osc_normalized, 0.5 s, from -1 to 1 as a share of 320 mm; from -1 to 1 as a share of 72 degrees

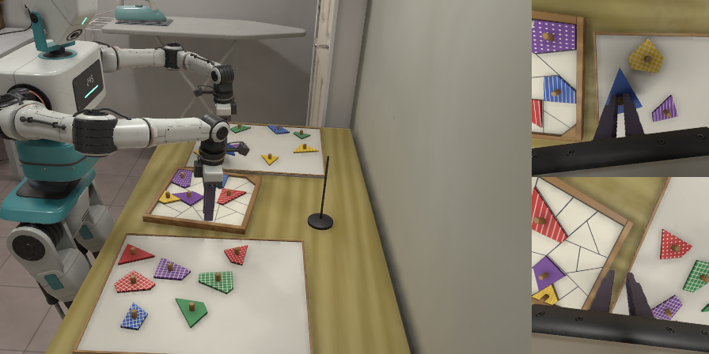R 512 -203 78, -8 -1 -100, 23 -97 -1, 24. L 502 221 79, 0 0 -100, -15 99 0, 12. Base. Camera 692 -1270 832, -2 86 -51, 100 5 4

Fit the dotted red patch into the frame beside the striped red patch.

[0.225, -0.228, -0.023, -0.011, 0.028, 0.097, 0.63, -0.152, -0.321, -0.021, -0.001, 0.006, 0.705, 1.00, 0.000, 0.000, 0.000]
